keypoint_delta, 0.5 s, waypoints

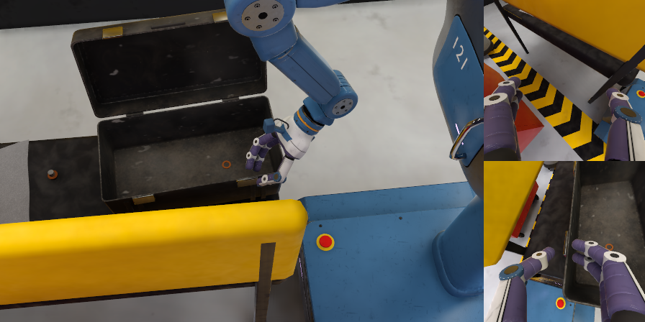R 25 976 503, -61 72 -33, -32 16 93, 26, tips 0 -23 146, 12 20 147, -12 20 147. L -14 936 65, -57 66 49, 70 9 71, 126, tips 0 75 145, 12 -74 147, -12 -74 147. Camera 1117, -1 88 48, 100 1 0

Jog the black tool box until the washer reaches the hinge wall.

R482537497495502516507497484t500510500i500491500m500491500 L500500500500500500500500500
